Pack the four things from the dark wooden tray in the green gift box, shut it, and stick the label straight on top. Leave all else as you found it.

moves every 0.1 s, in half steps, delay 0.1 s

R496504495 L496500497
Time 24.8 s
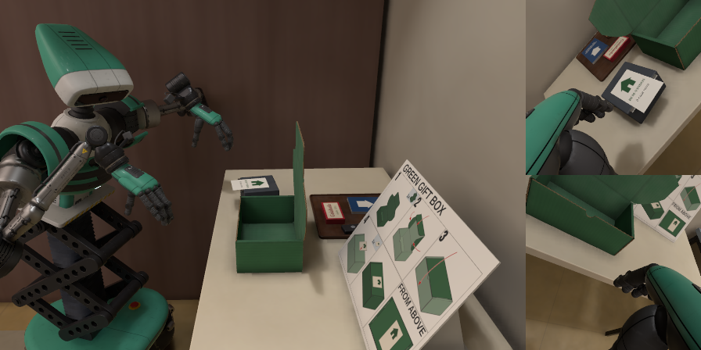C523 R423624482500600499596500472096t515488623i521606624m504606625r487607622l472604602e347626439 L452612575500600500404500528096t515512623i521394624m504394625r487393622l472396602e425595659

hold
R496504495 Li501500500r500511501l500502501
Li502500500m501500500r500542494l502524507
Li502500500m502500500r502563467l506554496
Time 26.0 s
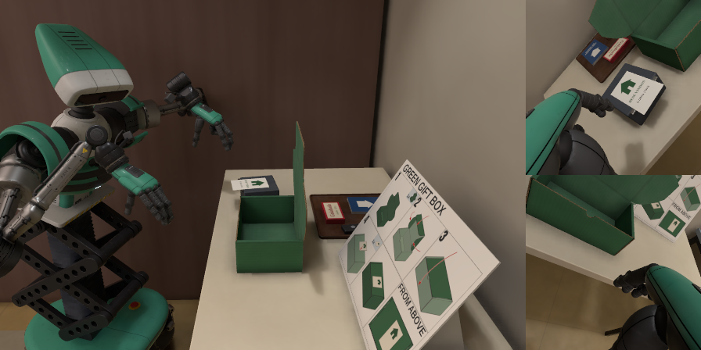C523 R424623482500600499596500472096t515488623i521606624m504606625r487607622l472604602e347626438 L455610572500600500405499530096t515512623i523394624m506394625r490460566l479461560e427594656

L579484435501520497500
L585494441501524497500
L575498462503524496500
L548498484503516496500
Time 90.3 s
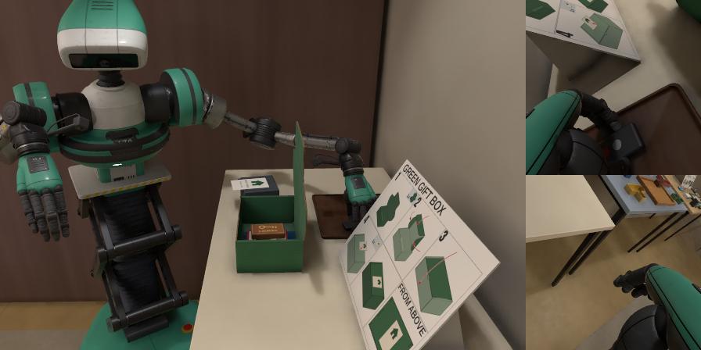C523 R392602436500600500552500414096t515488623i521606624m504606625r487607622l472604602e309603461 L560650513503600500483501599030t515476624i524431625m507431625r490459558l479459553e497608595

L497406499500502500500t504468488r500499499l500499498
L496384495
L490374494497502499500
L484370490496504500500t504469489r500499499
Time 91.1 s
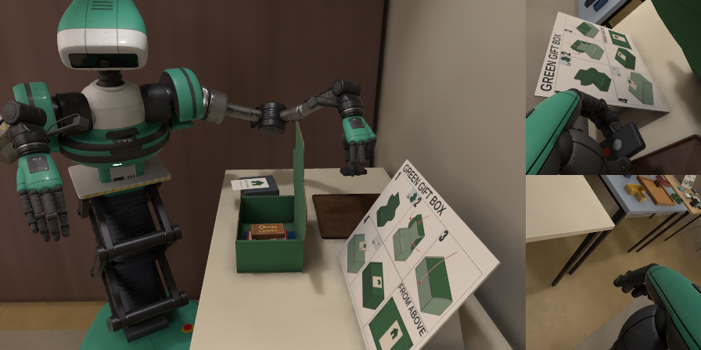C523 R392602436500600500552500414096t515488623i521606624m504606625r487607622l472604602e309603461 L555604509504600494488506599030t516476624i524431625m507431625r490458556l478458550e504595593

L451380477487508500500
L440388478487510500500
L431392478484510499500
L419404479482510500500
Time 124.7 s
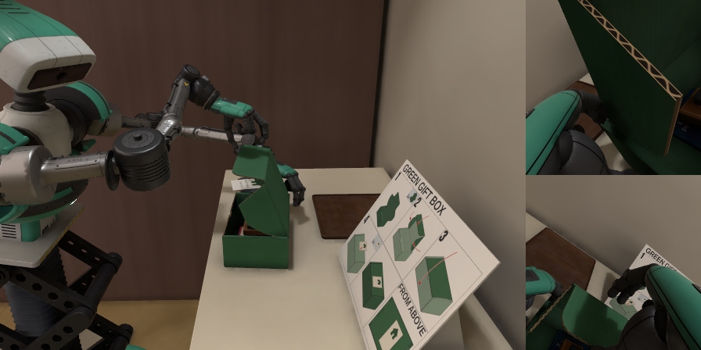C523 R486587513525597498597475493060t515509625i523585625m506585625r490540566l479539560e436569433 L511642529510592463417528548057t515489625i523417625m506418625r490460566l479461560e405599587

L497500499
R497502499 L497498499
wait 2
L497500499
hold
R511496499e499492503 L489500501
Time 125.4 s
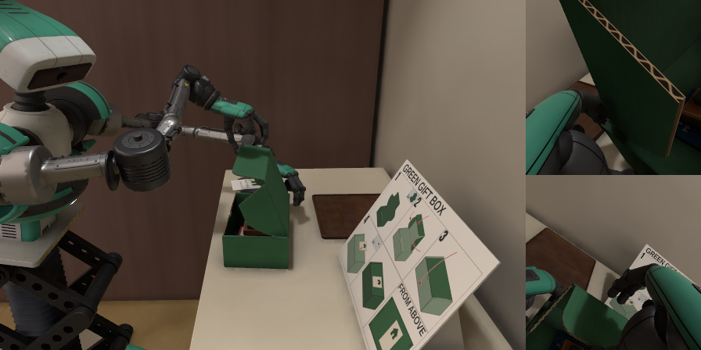C523 R486587513525597498597475493060t515509625i523585625m506585625r490540566l479539560e436569433 L512642529510592463417528548057t515489625i523417625m506418625r490460566l479461560e405599587

R528488498e497478499 L480500501
R536492496500498500500e498472501 L475500503500498500500
R533508495e498478501 L477500502
R514526497e499488498 L483502502
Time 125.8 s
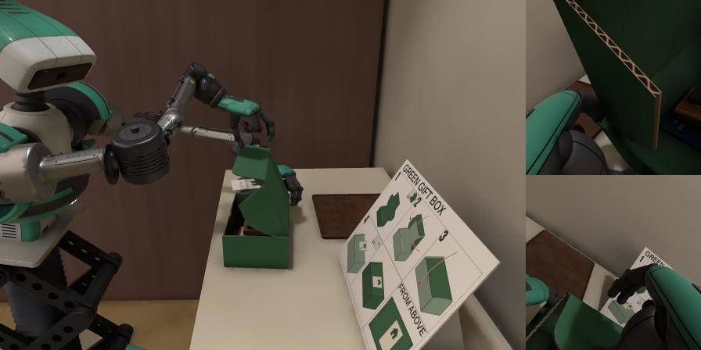C523 R492586513524597498597476494060t515509625i523585625m506585625r490540566l479539560e436563433 L509642529511593464416528547057t515489625i523417625m506418625r490460566l479461560e402598589

R490536498e502506495 Li500501500
R469542500e504518494 L493502499
R462540500 Li501502500
R463542502 Li501503500
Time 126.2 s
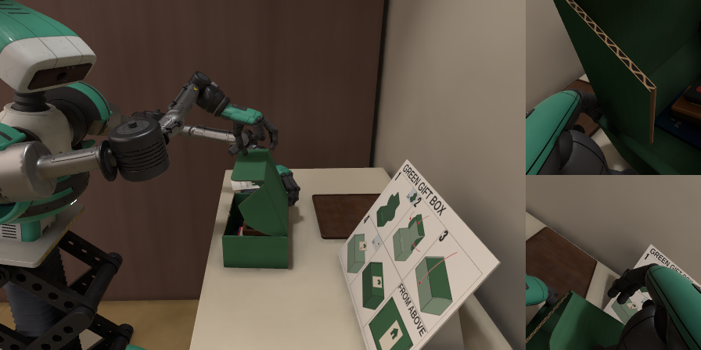C523 R491592513525597498597475494059t515510625i523585625m506585625r490540566l479539560e436563431 L508642529511592463416528547057t515489625i523416625m506418625r490460566l479461560e402598590

R465548501
R470550501t500498499
R472562502m500499502 Li500503500
R479576502498500501500t500499500i500498501m500498503
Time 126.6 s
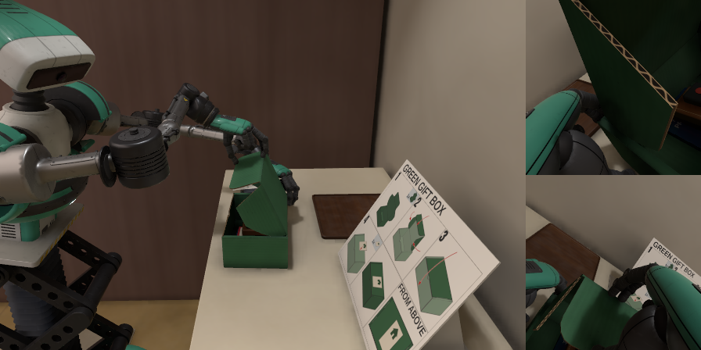C523 R485598513527596499596472493064t515510624i524588625m506590623r490540566l479539560e436566430 L507642529511593464416528547057t515489625i524417625m506418625r490460566l479461560e402598590

R491582500498500496500t501509500i501499501m501500502r500500499l500500499e503536496
R506584499497500490500t501516500i501500501m501502502r500500497l501500497e502534499 Li502510501
R517586498497500488500t502516500i501503501m501505502e501536502 Li502514501
R531582500i501505501r500500497l501501497e499538503 Li503519501m501501500
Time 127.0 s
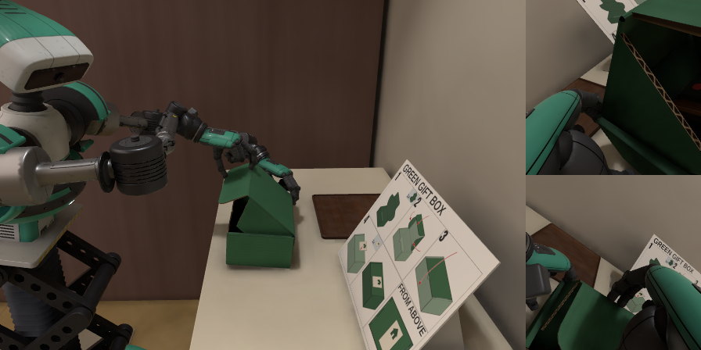C523 R480607513536593498593464493062t512501624i522577624m505579623r490540565l479539558e437570430 L508642529511593464415527546063t515489625i520406624m506417626r490460566l479461560e403598589

R543576501t504519500m501507502r500500497l501500497e499536503 Li504525501
R501500502500500500500i501507502r500500497l500500498e500504500 L496504497500502500500i506531502m502504499
Rr500500497l500500498 L493502490499504498500i508535501m502505499
Rr500500497l500501498 L488504493i505533499m502503499
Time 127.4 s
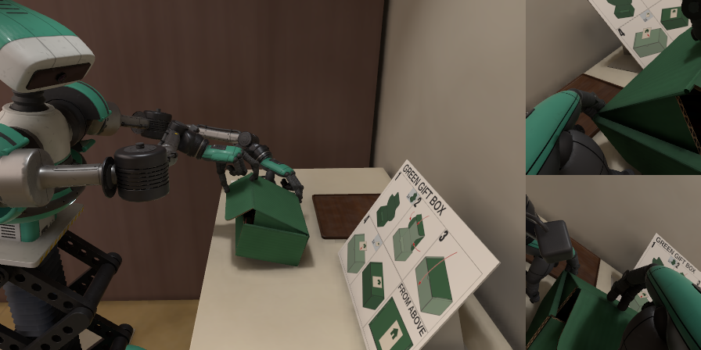C523 R481614513541591497591459494066t509498623i523581625m505575620r490540561l479539555e437573430 L510642531510593464413526543064t515489625i519404624m505416626r490460566l479461560e404598589

Li503525497m501500500
Li502525497m500499500
Rt506522500i500497500m501503503r500501499l500501499
R512516501t506526499i500495500m501501503
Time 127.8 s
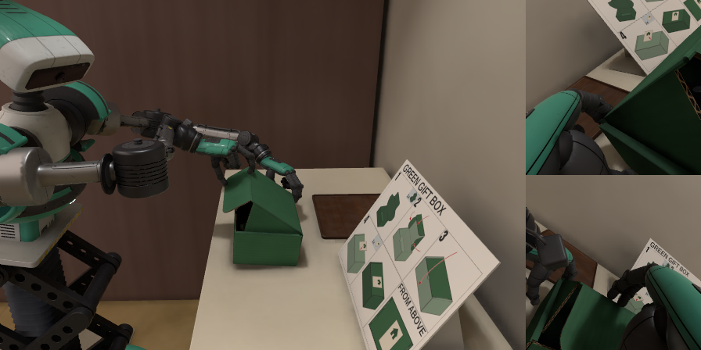C523 R479611513542591498590458494065t510502624i523582625m506579622r490540558l479540553e437572430 L510641531511593464414527543056t515489625i524417625m507418625r490460566l479461560e403597589

Rt506527499r500501499l500501499
R507520501501500502500r499501499l500501499 Li500523497
R498526501501500497500t506526499
R491530500501500493500
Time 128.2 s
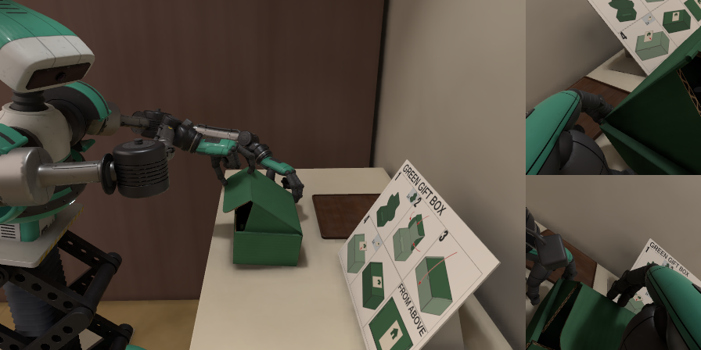C523 R479611513543590498590457494064t510501624i523581626m506579621r490541557l478541552e437572430 L510641531512592464414528543056t515489625i524418625m507418625r490460566l479461560e403597589

R489528501501498493500r500501499 Li500521497
R497512499501496497500
R510492497500492504500 Li499518497
R517476498499490507500 Li499516497
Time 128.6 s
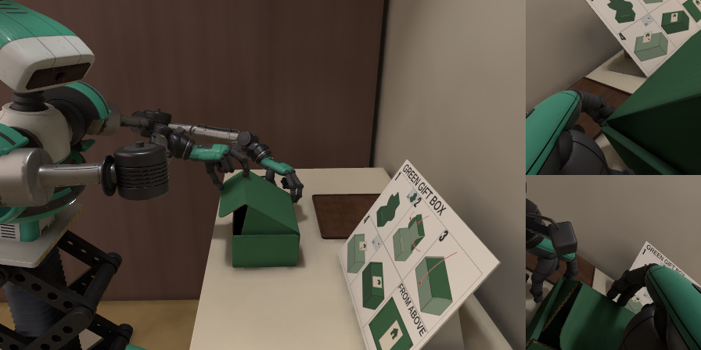C523 R476613513549587499587451495064t511502624i524582626m506580622r490542556l478542551e437573430 L510641530512592463414528543054t515489625i525422625m507418625r490460566l479461560e403598589

R519470498498490510500
R517468498499490507500t501505499m500503502r500501499e501482475 Li499511498
R517466498500492504500t500495501i500501500m500505502 Li499508499
R518466500500494500500t500491501i500503500m500506502r500501500 Li500505500
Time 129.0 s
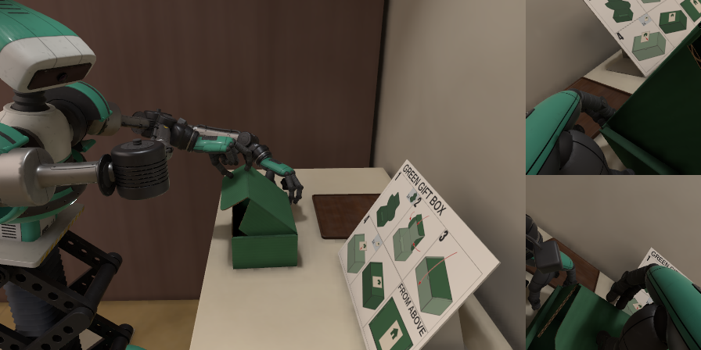C523 R479607513545589501589455502036t516525623i523578625m506575623r490542556l478542551e437570426 L510641530511592464414527544051t515489625i525428624m507418625r490460566l479461560e403598589

R520466499498498496500t500490501i501501500m500501501r500499507l501498506 Li499498501
R518466500499500494500t500489501i500505500m500505501r500498507 Li499495501
R512476501l500499504 Li499492501
R504488500501500497500i500504500r500500502l500500502 Li500489501
